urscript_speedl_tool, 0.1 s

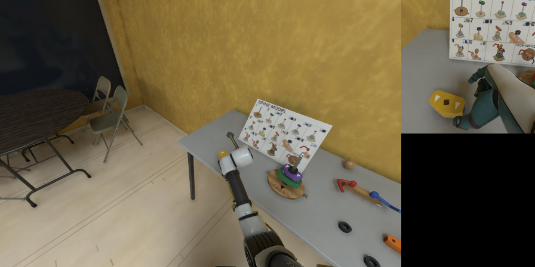R 183 610 587, -32 82 47, 82 0 57, 51, tips 15 2 124, 15 92 125, 7 43 74, -10 40 66, -21 39 60. Base. Camera 722, 0 62 78, 100 0 0

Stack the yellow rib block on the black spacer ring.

speedl(in_tool([0.000, 0.000, 0.000, 0.00, 0.00, 0.00]), a=5)
rq_move(120)
set_thumb([0.000, 0.000, 0.000])
set_index([0.000, 0.000, 0.000])
set_middle([0.000, 0.000, 0.000])
set_ring([0.000, 0.000, 0.000])
set_little([0.000, 0.000, 0.000])
set_base([0.000, 0.000, 0.00])
